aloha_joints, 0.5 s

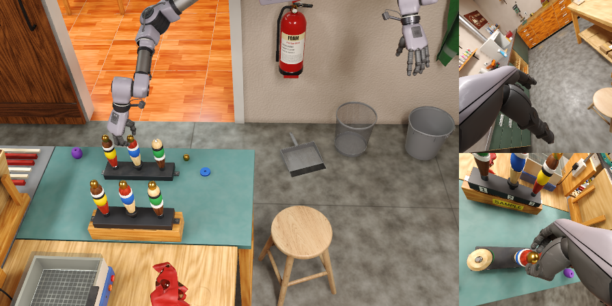R joints -10 63 75 54 -58 37, 344 -703 219, -23 22 -95, 66 -68 -32, 32, tips 15 24 124, 23 71 125, 5 71 125, -11 40 66, -27 38 59. L joints 4 74 125 -122 71 -144, 418 341 433, 0 0 -100, -100 0 0, 96, tips 15 12 123, 26 -105 124, 5 -106 125, -16 -106 122, -40 -102 103. Torso joints 801. Base. Camera 1669 -508 1482, -67 10 -73, 19 98 -5
[0.062, 1.296, 2.185, -2.129, 1.245, -2.517, 1.00, 0.015, 0.012, 0.123, 0.026, -0.105, 0.124, 0.005, -0.106, 0.125, -0.016, -0.106, 0.122, -0.040, -0.102, 0.103, -0.183, 1.101, 1.318, 0.949, -1.017, 0.640, 0.34, 0.015, 0.024, 0.124, 0.023, 0.071, 0.125, 0.005, 0.071, 0.125, -0.011, 0.040, 0.066, -0.027, 0.038, 0.059, 0.801, 0.000, 0.000, 0.000]

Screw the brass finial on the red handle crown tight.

[0.061, 1.296, 2.185, -2.130, 1.245, -2.516, 1.00, 0.015, 0.012, 0.123, 0.026, -0.105, 0.124, 0.005, -0.106, 0.125, -0.016, -0.106, 0.122, -0.040, -0.102, 0.103, 0.008, 1.087, 1.119, 1.354, -1.132, -0.781, 0.34, 0.015, 0.023, 0.124, 0.022, 0.071, 0.125, 0.005, 0.071, 0.125, -0.012, 0.040, 0.065, -0.027, 0.038, 0.059, 0.801, 0.000, 0.000, 0.000]
